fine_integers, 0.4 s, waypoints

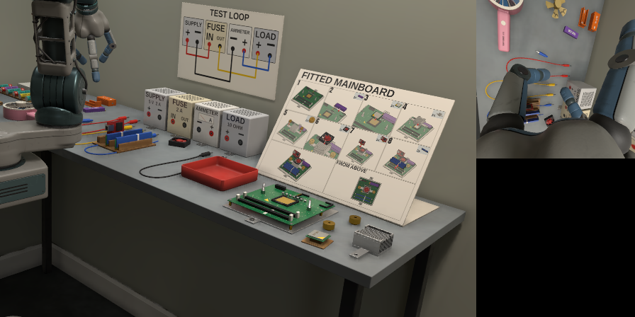R 479 178 213, 35 28 -90, 81 -56 14, 35, tips 0 -27 158, 125 0 137, 0 27 157, -125 0 137. Base. Camera -587 -1243 469, 75 59 -29, 64 -76 9
47885,17776,21271,-26179,-14278,-6894,3479,0,-2723,15761,12455,0,13739,0,2656,15713,-12454,0,13741,0,0,0

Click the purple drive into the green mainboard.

52749,24818,20035,-29037,-7894,-3932,3466,0,-2728,15758,12426,0,13767,0,2668,15709,-12425,0,13768,-7,0,2
